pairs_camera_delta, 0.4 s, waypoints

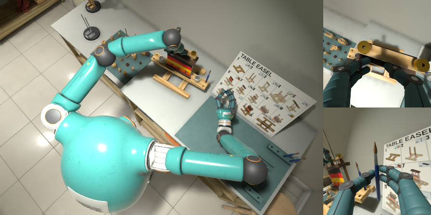R 332 -77 1007, 10 -97 20, 98 14 17, 5, tips 0 -12 146, 12 10 147, -12 11 147. L 77 -290 1004, 15 -6 99, 94 31 -13, 30, tips 0 24 145, 12 -23 147, -12 -23 147. Base. Camera 1102, -2 -36 -93

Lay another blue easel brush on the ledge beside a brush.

R: position x=-72 y=-61 z=+18 rotation rx=-6.4 ry=+5.8 rz=-16.8 grip=-5 thumb thumb_x=+0 thumb_y=+6 thumb_z=-3 index index_x=+0 index_y=-6 index_z=-2 middle middle_x=+0 middle_y=-5 middle_z=-2 | L: position x=+0 y=-1 z=+0 rotation rx=+0.0 ry=+0.0 rz=-0.2 grip=+1 thumb thumb_x=+0 thumb_y=+1 thumb_z=+0 index index_x=+0 index_y=+0 index_z=+0 middle middle_x=+0 middle_y=+0 middle_z=+0
